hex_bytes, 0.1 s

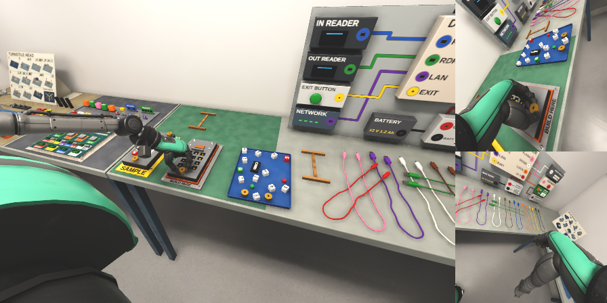R 478 143 -78, -1 100 0, 79 1 61, 96, tips 15 -12 123, 21 106 124, 4 106 125, -13 107 122, -28 104 102. L -172 453 458, 0 100 -1, -88 0 -47, 14, tips 16 -32 124, 25 -63 126, 6 -61 125, -10 -41 60, -21 -40 54. Base. Camera 506, -2 64 77, 100 3 0

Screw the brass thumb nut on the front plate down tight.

8008008008008008000008008008008008008008008008008008008008008008008008008007F6807A55FF87FE7F17F98008008008008008008017F97F2800800800800800800
